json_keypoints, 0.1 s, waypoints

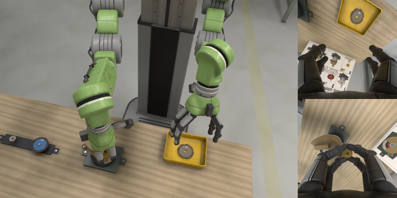R 626 -44 157, 0 0 -100, 84 55 0, 0, tips 19 -7 146, 18 6 145, -18 7 146, -18 -6 145. L 522 208 195, 38 1 -93, -41 90 -15, 109, tips 19 62 147, 18 -62 147, -18 -62 147, -18 62 147. Base. Camera 941 148 859, -61 -13 -78, -25 97 3
{"right": {"points": [626.4, -43.6, 277.0, 617.7, -49.0, 157.0, 634.4, -38.0, 156.9], "thumb": [18.6, -7.3, 145.5], "index": [18.4, 6.2, 145.4], "middle": [-18.4, 6.9, 145.6], "ring": [-18.4, -6.5, 145.3]}, "left": {"points": [477.1, 206.7, 305.9, 496.2, 266.1, 184.8, 548.4, 150.0, 204.7], "thumb": [18.6, 62.5, 146.6], "index": [18.4, -62.3, 146.9], "middle": [-18.4, -62.0, 147.0], "ring": [-18.4, 61.9, 147.1]}, "base": [0.0, 0.0, 0.000]}

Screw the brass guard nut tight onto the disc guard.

{"right": {"points": [625.6, -43.7, 277.5, 615.3, -45.3, 157.5, 635.0, -41.9, 157.4], "thumb": [18.6, -2.6, 143.7], "index": [18.4, -0.1, 142.6], "middle": [-18.4, 0.2, 143.1], "ring": [-18.4, -1.0, 143.2]}, "left": {"points": [477.5, 207.0, 306.8, 496.1, 266.2, 185.5, 548.3, 149.6, 205.5], "thumb": [18.6, 63.1, 146.5], "index": [18.4, -62.6, 146.9], "middle": [-18.4, -62.3, 147.0], "ring": [-18.4, 62.3, 146.9]}, "base": [0.4, 0.6, 0.000]}
